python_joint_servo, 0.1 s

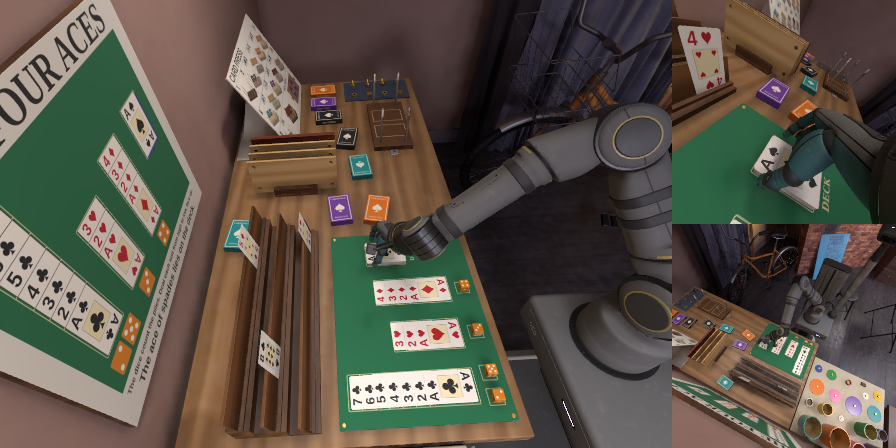R joints 69 41 57 113 85 -55 -41, 481 -239 852, 31 0 -95, 0 -100 0, 40, tips 12 3 105, 12 76 106, 5 36 59. Torso joints 493. Base. Camera 560 235 1524, 1 -64 -77, -100 4 -4
arm.servo_j([1.208, 0.712, 0.997, 1.969, 1.480, -0.963, -0.710])
arm.gripper.move(0.040)
arm.move_thumb(0.012, 0.003, 0.105)
arm.move_index(0.012, 0.076, 0.106)
arm.move_middle(0.005, 0.036, 0.059)
torso.move(0.493)
base.move(0.000, 0.000, 0.000)

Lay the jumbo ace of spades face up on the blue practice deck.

arm.gripper.move(0.043)
arm.move_thumb(0.012, 0.001, 0.105)
arm.move_index(0.012, 0.078, 0.105)
arm.move_middle(0.005, 0.036, 0.062)
